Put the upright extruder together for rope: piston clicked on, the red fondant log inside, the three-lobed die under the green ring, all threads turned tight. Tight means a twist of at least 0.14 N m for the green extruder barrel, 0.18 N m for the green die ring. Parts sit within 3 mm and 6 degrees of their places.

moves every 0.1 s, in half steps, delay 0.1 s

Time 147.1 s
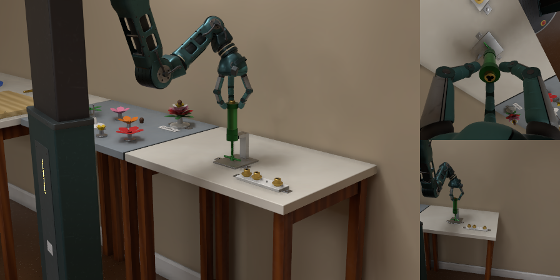C516 R517618745499600499404499527043t500469652i525514652m475515653e457587708

R500500498502386500500t500504500i496498500m505497500
R502500500502394498500t500504500
R502500500500432498500t500499500i496498500m501500499
R500500500500482498500t500504499i494497498m507496497
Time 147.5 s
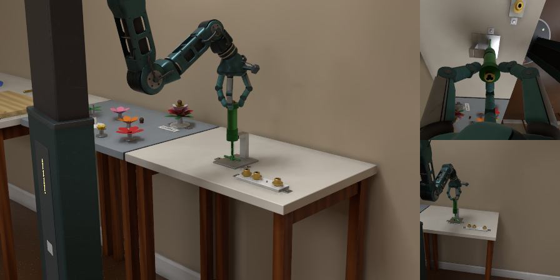C516 R517618745500600500409500458038t500472652i523513653m477513653e454589702

R498500500500538500500t500512495i483491492m518490491
R500500500500580500500t500520491i475486485m526485485
R502500500500600500500t500521490i474485484m527484484
R502498500500604500500i475486486
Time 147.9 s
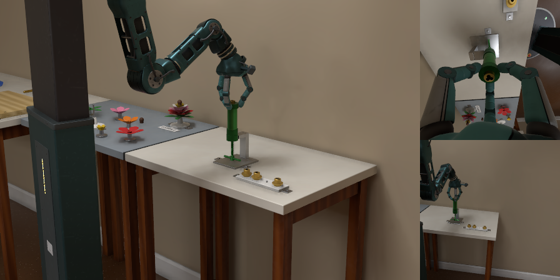C516 R517618745500600500400500503034t500474651i521512651m479512652e455588705

R500498500500604500500
R500498500500598500500
R502498500500564500500
R502498498498526500500
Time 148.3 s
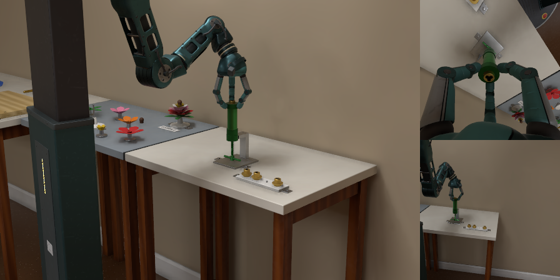C516 R517618745500600500421500561034t500473651i520512652m479512652e460585712

hold
R502498498500502500500
Rt500516494i482489490m521488489
Rt500505498i493496497m507496497
R502496498t500499500i500500501m499500500
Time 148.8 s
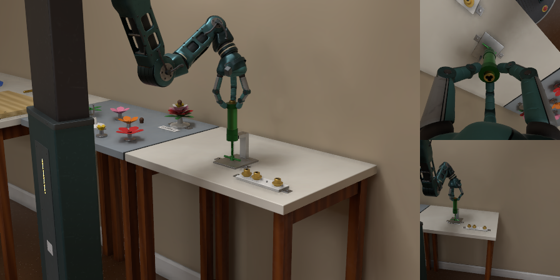C516 R517618745500600500422500563034t500473651i521512652m478512652e461585712

Rt500498500i501500500
Rt500498500i501500500m499500500
Rt500497500i501501499m499501500
R500500500t500494500i505503499m495503499
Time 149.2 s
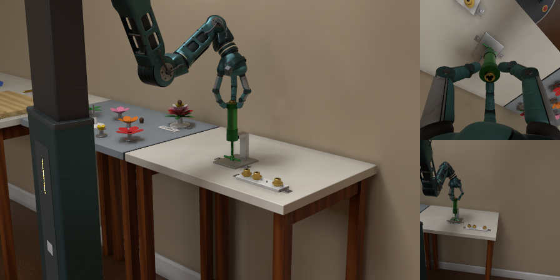C516 R517617745500600500423500563040t500471652i523513653m476514653e461585712

Ri507504499m493504499
Rt500497501i506504500m495503500
R498494500500496500500t500498501i505503501m496502501
R498472500500486500500t500494501i506503501m495503501
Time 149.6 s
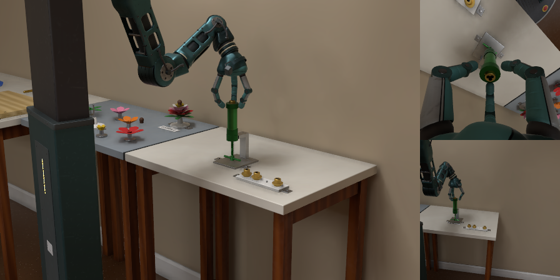C516 R517617745500600500422500563053t500465652i530517652m470517652e461585712

R500448500500474500500t500496500i503502500m497502500
R502434500500466500500t500492500i507504500m493504500
R500434500500466500500t500498500i502501500m498501500
R500444500500470500500t500494500i506503500m494503500
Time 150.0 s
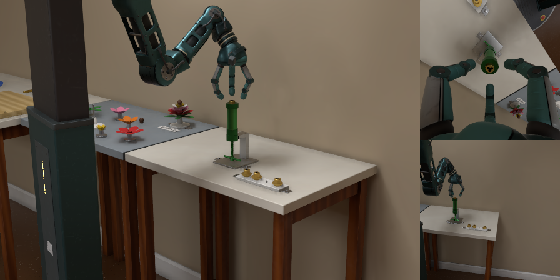C516 R517606745500600500412500547066t500458653i536521652m465520653e463584714

R500456500500478500500t500491500i508505500m492505500
R500476500500488500500
R500492500
hold
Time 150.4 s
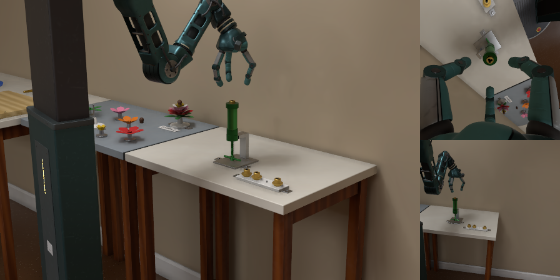C516 R517599745500600500406500534083t500450653i543525653m457525653e464583715

hold
hold
hold
hold
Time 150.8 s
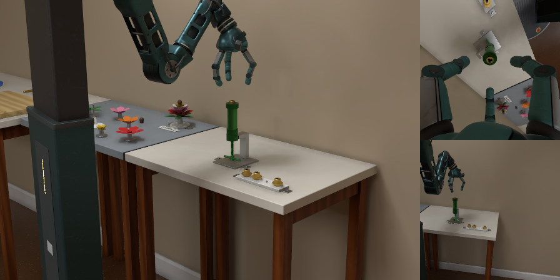C516 R517599745500600500406500534085t500449653i544525652m456525653e464583715

hold
hold
hold
hold
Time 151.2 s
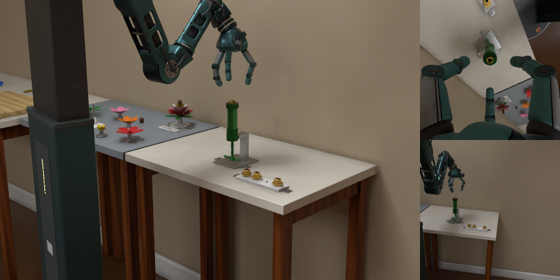C516 R517599745500600500406500534085t500449653i544525652m456525653e464583715

done
